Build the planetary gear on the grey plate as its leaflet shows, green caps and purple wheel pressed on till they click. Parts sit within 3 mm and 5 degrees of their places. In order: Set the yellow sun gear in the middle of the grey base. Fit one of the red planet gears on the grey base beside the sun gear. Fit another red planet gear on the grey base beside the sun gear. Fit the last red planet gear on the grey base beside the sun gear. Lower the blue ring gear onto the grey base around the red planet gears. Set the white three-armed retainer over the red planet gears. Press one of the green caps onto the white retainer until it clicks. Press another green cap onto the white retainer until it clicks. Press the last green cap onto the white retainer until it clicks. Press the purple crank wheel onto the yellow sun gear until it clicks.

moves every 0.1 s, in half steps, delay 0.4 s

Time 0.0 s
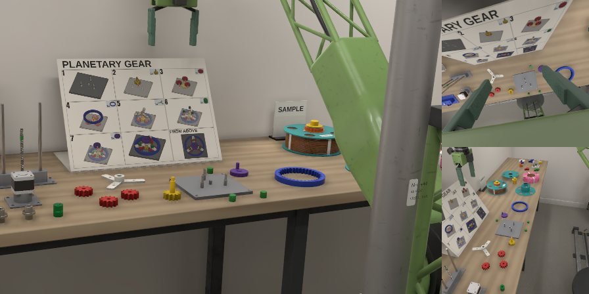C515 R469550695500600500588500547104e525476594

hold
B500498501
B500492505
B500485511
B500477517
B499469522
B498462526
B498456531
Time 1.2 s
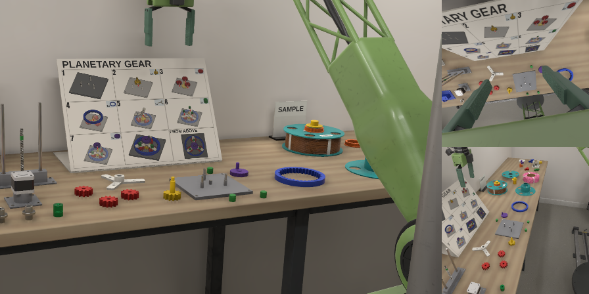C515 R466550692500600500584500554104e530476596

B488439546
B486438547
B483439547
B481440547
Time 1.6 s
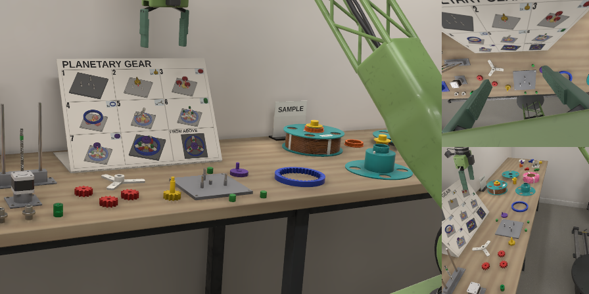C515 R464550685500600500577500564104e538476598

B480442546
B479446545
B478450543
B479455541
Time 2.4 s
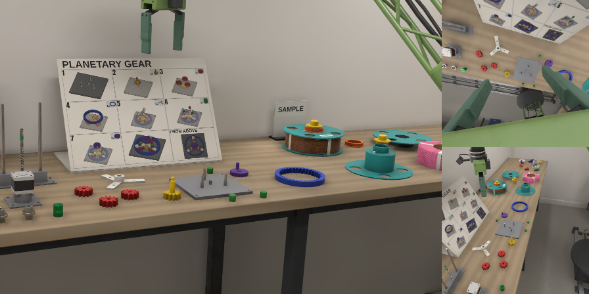C515 R465550657500600500557500582104e560476595

B488481520
B490486514
B494491509
B498496504
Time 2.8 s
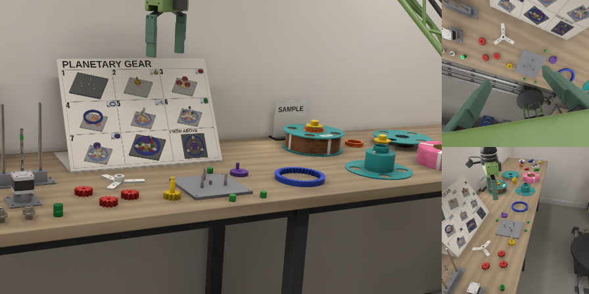C515 R468550644500600500548500588104e570476591

hold
hold
hold
hold
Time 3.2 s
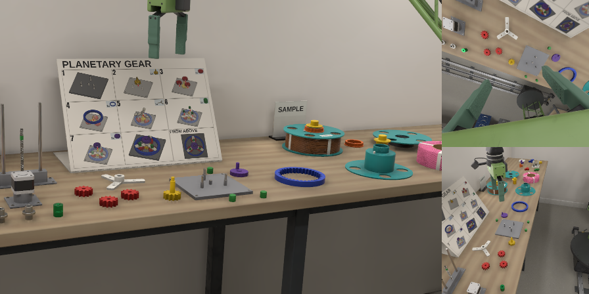C515 R470550639500600500545500589104e574476589

hold
R505526491500502500460
R509556481500502500460
R511580472500502500460
R514596469500504500460
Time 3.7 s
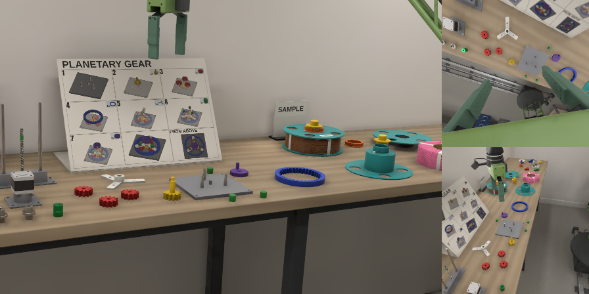C515 R469550638500600500545500589104e574476589

R516602466500506500460
R516602466500506500467
R518602468500504500500
R515604471500504500500
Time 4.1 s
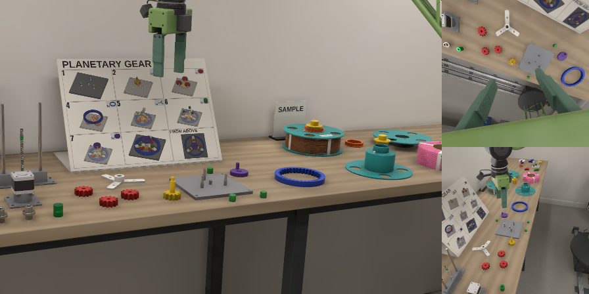C515 R471563634500600500546500589070e574475588

R510604477
R507602483
R505586491
R503564497
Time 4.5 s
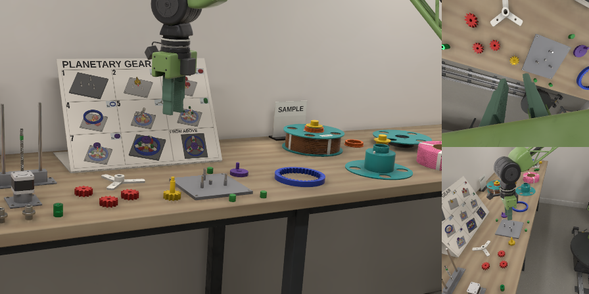C515 R475586627500600500550500587030e573475586

R501536499
R500512500500502500500
R500500500
hold
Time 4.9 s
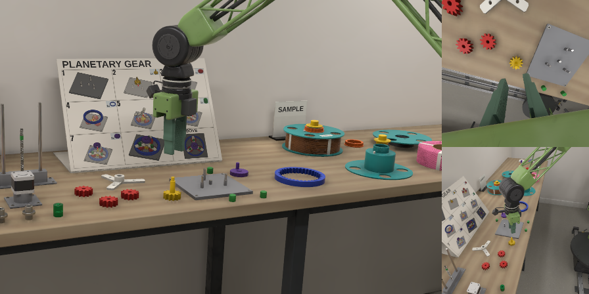C515 R477606624500600500550500586030e567480586

hold
hold
R500522503
R499546504
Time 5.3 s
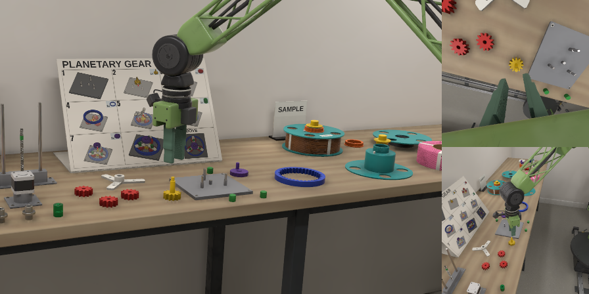C515 R477610624500600500551500586030e565482587

R498562506
R499562504
R500556503
R500548500
R500528500
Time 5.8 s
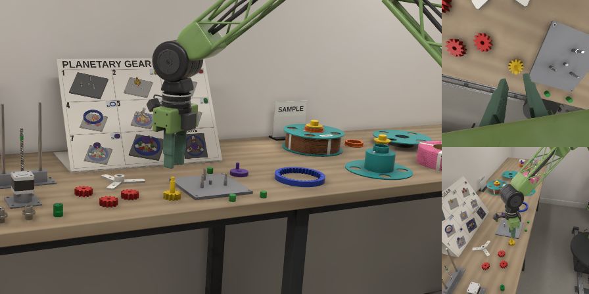C515 R477614624500600500551500586030e564484588

R500510500
hold
R500500500500500500470
R500500500
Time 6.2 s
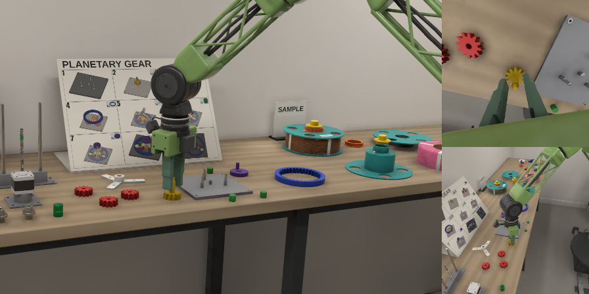C515 R476627625500600500551500586030e559490590

hold
hold
hold
hold
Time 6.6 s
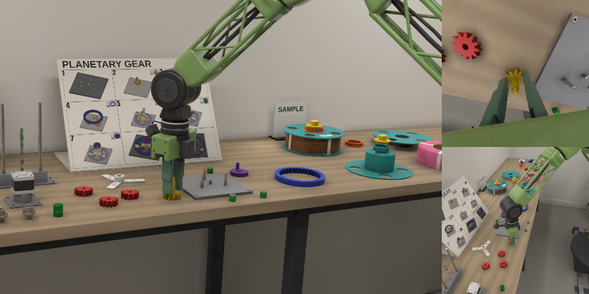C515 R476628625500600500551500586027e558491590

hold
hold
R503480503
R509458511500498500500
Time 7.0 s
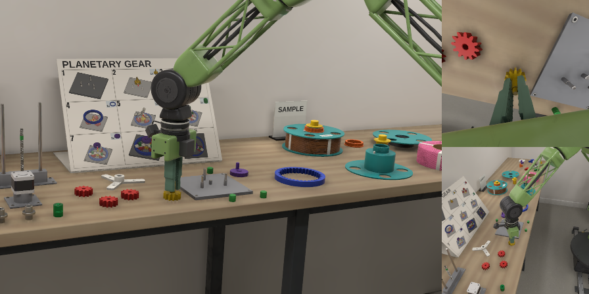C515 R476628625500600500551500586011e558491590

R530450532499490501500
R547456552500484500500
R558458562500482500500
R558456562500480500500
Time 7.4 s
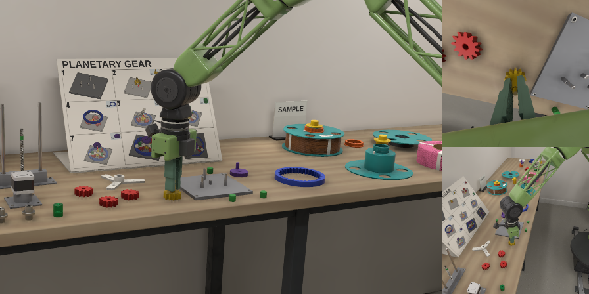C515 R477627625500600500551500586010e559490590

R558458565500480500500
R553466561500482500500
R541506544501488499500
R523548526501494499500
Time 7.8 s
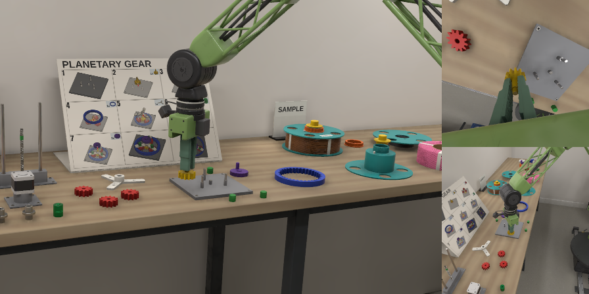C515 R486617635500600500542500591012e568483594

R508562509
R503548503500498500500
R501528501
hold
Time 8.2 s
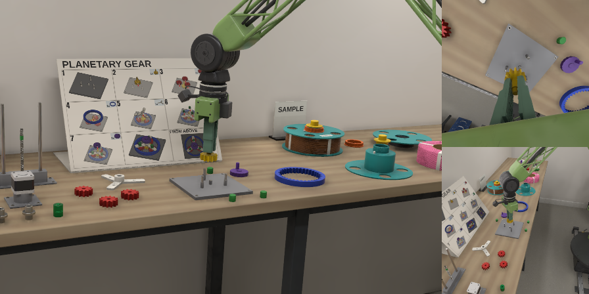C515 R497611647499600500530500595010e577478600

R500500500
hold
hold
hold
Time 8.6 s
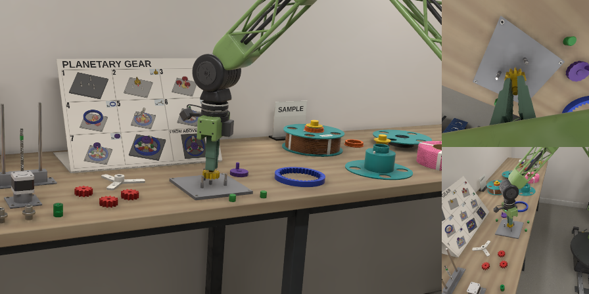C515 R498622648500600500529500596010e573483603

R500504500500502500500
R500506500500504500500
R500508500
R500508500
R500510500
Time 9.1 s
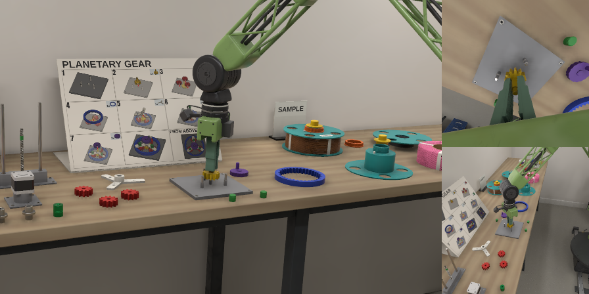C515 R498622648500600500529500596010e573483603

R500512500
R500512500
R500512500
hold
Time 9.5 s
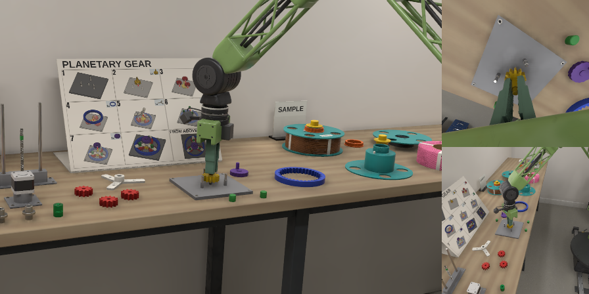C515 R498624648500600500530500595010e572484604

hold
R500502500500500500511
hold
hold
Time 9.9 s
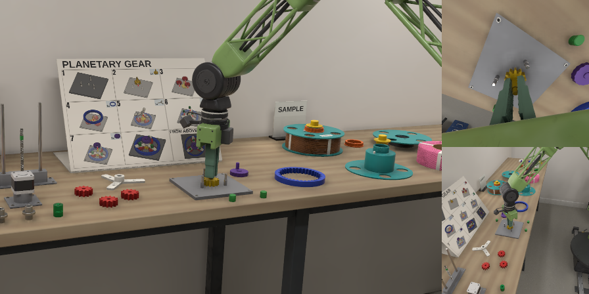C515 R498626648500600500530500595010e571485604

hold
R500494500
R500472500
R499444499500500500533
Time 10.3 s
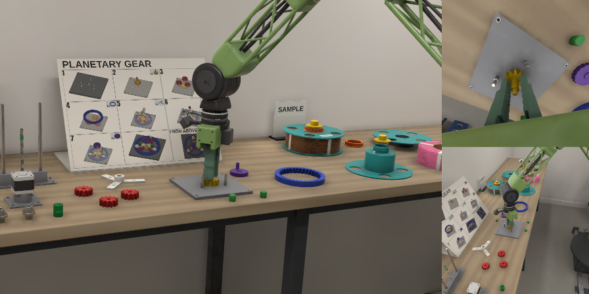C515 R498626648500600500530500595022e571485605

R493420496
R482416490
R454454473
R424504454
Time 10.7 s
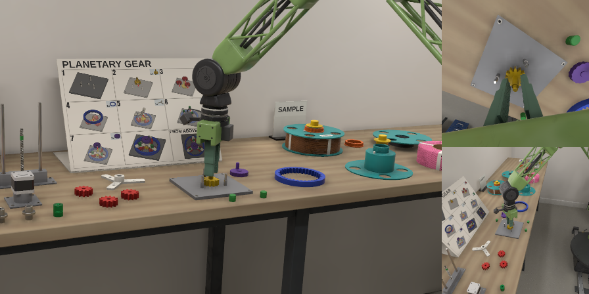C515 R498622648500600500530500595022e572484604

R406534446499498499500
R409530446
R410530447500498500500
R409530446
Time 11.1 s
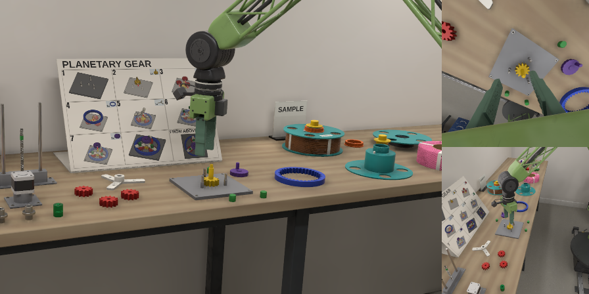C515 R491609644500600500530500595055e575479599

R409530446500498500500
R413530450
R432534462500498503500
R456532474
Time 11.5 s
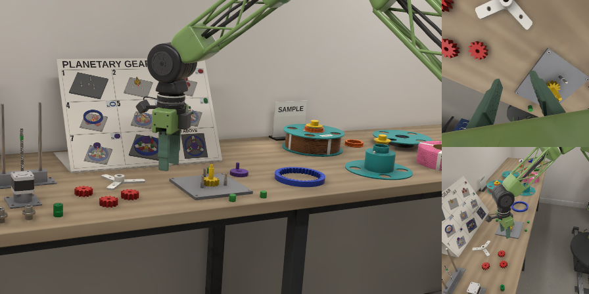C515 R471616632501600500529500596055e561489594

R479520487
R493508496500500500500
hold
hold
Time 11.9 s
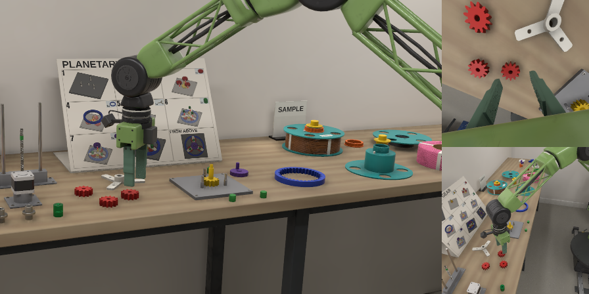C515 R454623623500600500528500596055e549501588

hold
hold
R500512500
R500524500
R500528500
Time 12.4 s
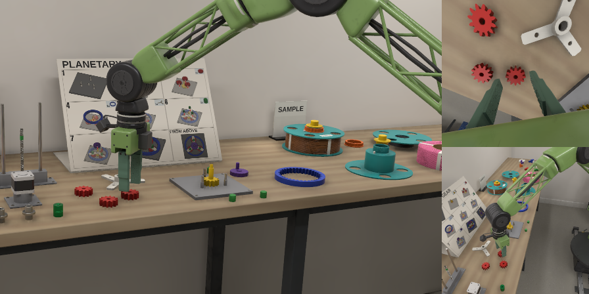C515 R452625622500600500528500596055e547504588

R501524499
R500514500
R500506500
hold
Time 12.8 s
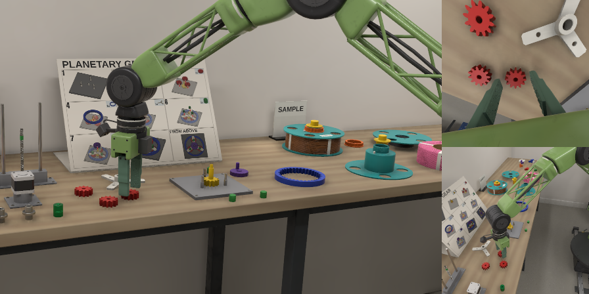C515 R452628622500600500528500596055e546505588

R500500500500500500460
R500500500500500500460
R500500500500500500460
R500500500500500500460
hold
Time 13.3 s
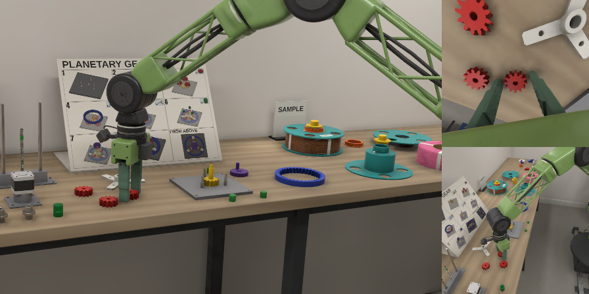C515 R453631622500600500528500596055e545506588

hold
hold
hold
R500472500
